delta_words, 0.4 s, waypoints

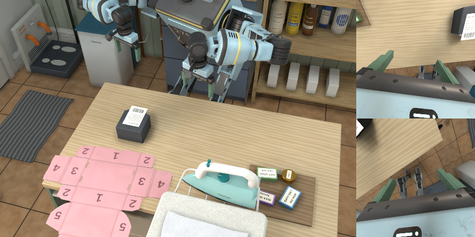R -275 1157 1504, 0 100 0, -80 0 61, 110. L 36 1083 1178, 0 100 0, -80 0 60, 110. Base. Camera 1363, -3 73 68, 100 4 0

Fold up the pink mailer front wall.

B503499512
